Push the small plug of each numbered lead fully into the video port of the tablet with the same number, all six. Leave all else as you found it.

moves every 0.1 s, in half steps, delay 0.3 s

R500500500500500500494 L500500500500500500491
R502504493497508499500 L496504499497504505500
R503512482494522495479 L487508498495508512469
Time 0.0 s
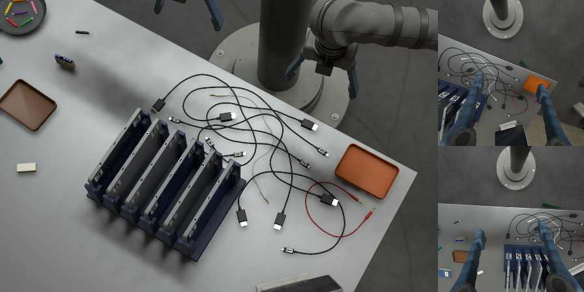C569 R477846458500600500595500468124e407798500 L548849417500600500595500468124e629801423

R507524460488544489500 L474520496490516522500
R512538438483570480483 L458530492484526536469
R517550419479592473500 L446538489475534548500
R520556408479606465481e501614504 L440542487468540554467
R520560402481610458500e507626508 L435542487463540555500
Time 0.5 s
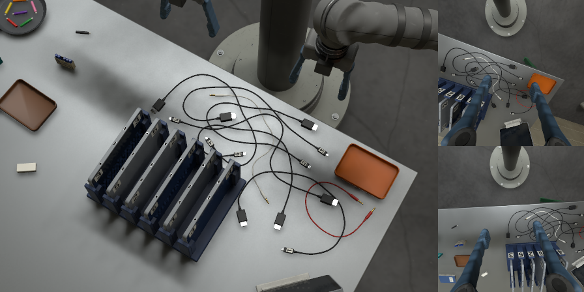C569 R478849454503600496589495454098e407800500 L546851416492600497593506463088e631803424

R519562400483612453481e512634513 L431542488459540557469
R519562398488610447500e520636517 L433540487456538555500
R519560400491610442482e528640523 L436538490453536552486
R517560399494606435500e539644526 L445532492457528545500
R519560398498604432487e551646530 L459524496467522535500
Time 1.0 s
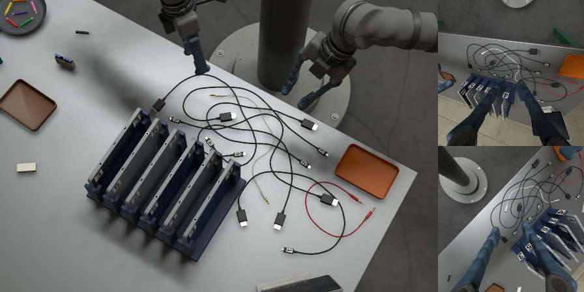C569 R482860435519595475531471409051e407822500 L533859414455588482573524436023e642818431

R517564400500600427500 L474514498478514524500
R517566405504594425500
R513568419504580432500e570620537
R509564434503562443500 L498502501499500503500
R507552456503542461500 L500502500
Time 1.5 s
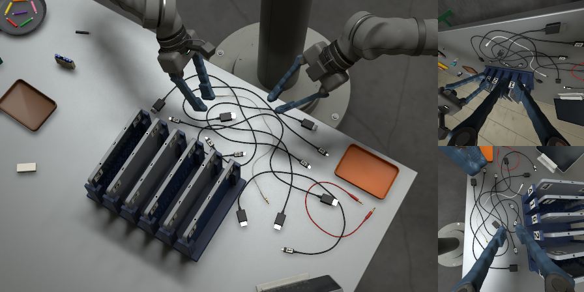C569 R486873414535582454449476418022e416850504 L524865412431567473554523419015e651828439

R506536473500524479497
R504520486
R503510495499504496500
hold
hold
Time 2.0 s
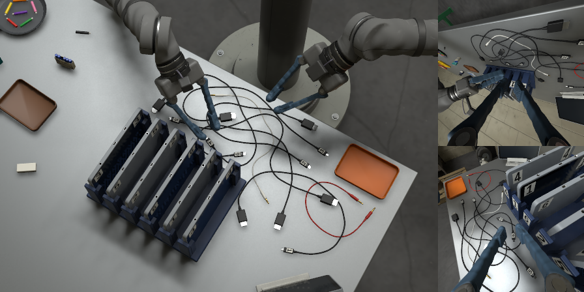C569 R487884403541571443419500441022e427869510 L523865412430566473553523418015e652829440

hold
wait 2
R502512499
R502526499
R502546499
R502556499
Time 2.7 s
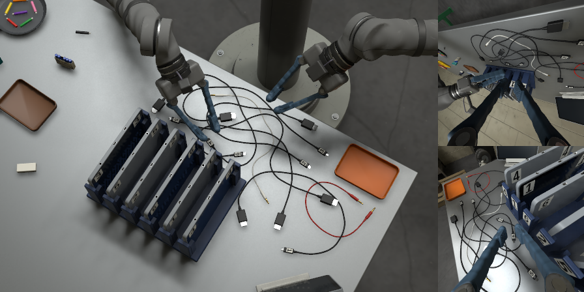C569 R488884403541571442418500442019e428870511 L523865412430566473553523418015e652829440

R500554500
R500544500
R497530499501500502500
R497518499
R497510499
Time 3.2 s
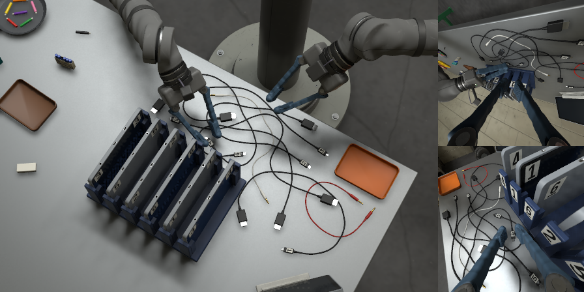C569 R488894403541571442418500442019e430873513 L523865412430566473553523418015e652829440

hold
R500502500500500500490
R500502500500500500490
R500502500500500500490
hold
R498502501500500500484
hold
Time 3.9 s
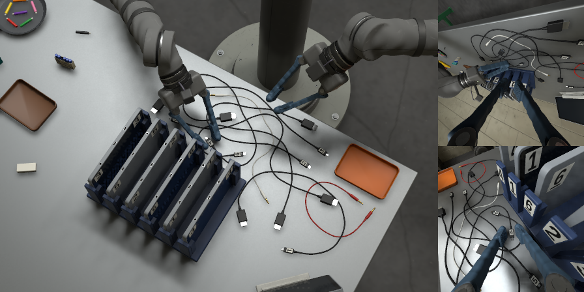C569 R488896403541571443418500442019e431874514 L523865412430566473553523418015e652829440

hold
hold
hold
hold
R502492499500498500500
R502480499499496503500
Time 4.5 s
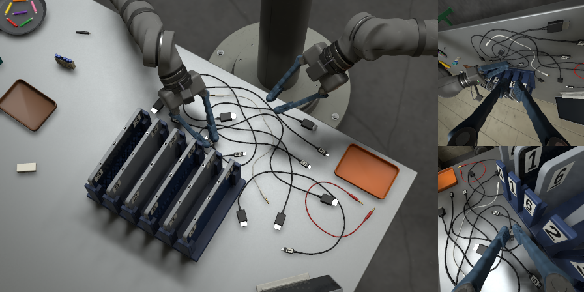C569 R488897403541571443419500442008e431874514 L523865412430566473553523418015e652829440

R506454498499486509500
R511434501499474517500e475448453
R517420501500454527500e468420430
R524418503499436536500e470400415
R528430504498418540500e476388409
R531444505497406543500e488384407
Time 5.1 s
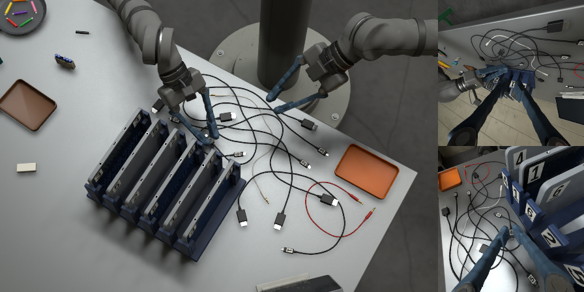C569 R488891403541572444422496437008e429870511 L523865412430566473553523418015e652829440

R533454506495398537500e502386411
R533458505494394533500e516388416
R533460506493390525500e528394420 L491504497
R533460505493390517500e539398423 L477508494
R533460505492392509500e547406429 L456514493
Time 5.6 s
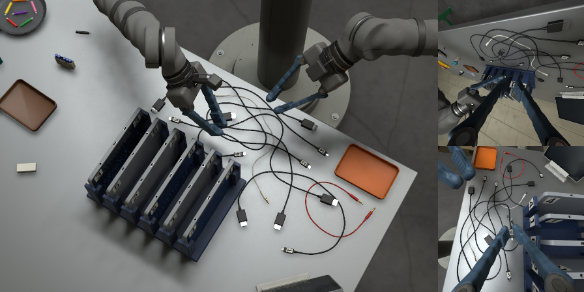C569 R494878403545583467471479407008e425849493 L523865412430566472553523418015e652829440

R530462503490398503500e553414435 L443518491
R526468504491416499500e549432449 L443518491
R518476503493438498500e539452465 L454516493
R511486503497464497500 L472510496
hold
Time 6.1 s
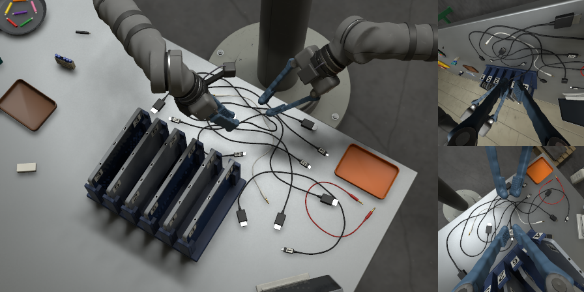C569 R500870404547588496539474412008e432829478 L519867411430566473553523418015e646832437

R503498501500494500500
hold
hold
hold
hold
